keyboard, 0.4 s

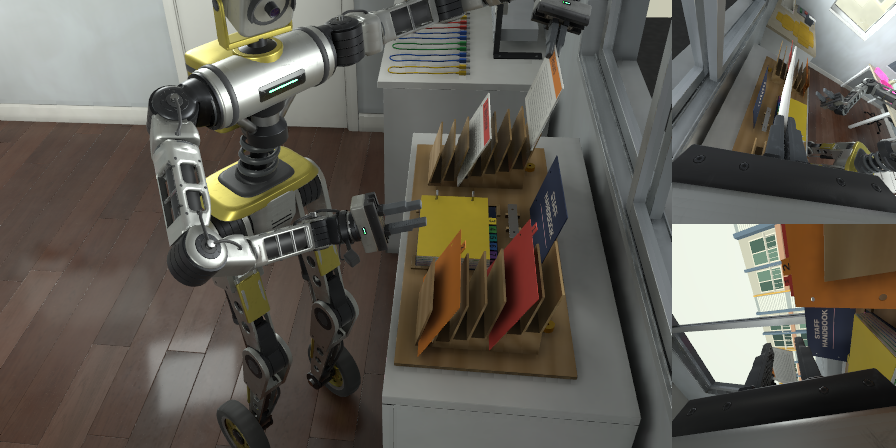R 115 859 1111, 96 -26 -9, 25 96 -9, 30. L 419 674 1403, -28 55 -79, -95 -30 14, 3. Base. Camera 1894, -3 62 78, 100 5 0

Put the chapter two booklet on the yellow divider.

R> d9 r33 w7 e2 l8 L> a30 f19 s52 i3 e2 j14 x3
